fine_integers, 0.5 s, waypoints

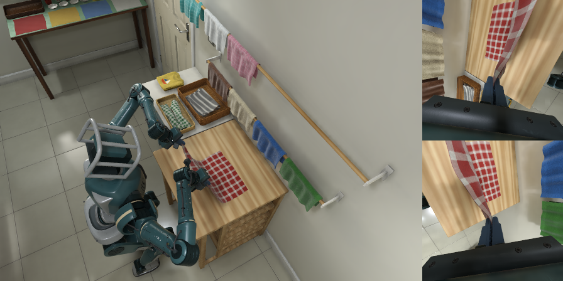R 396 -213 291, 56 -1 -83, 83 -1 56, 2. L 394 51 290, 58 -1 -82, -82 1 -58, 2. Base. Camera 66 -754 1510, 31 50 -81, 87 -49 3
39568,-21261,29076,18873,18656,5731,199,39392,5082,28990,-18570,18909,-6029,197,0,0,0

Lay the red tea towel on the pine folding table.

31747,-21106,23259,21312,21081,1961,298,31664,5180,23126,-21002,21361,-2216,296,2,-5,0
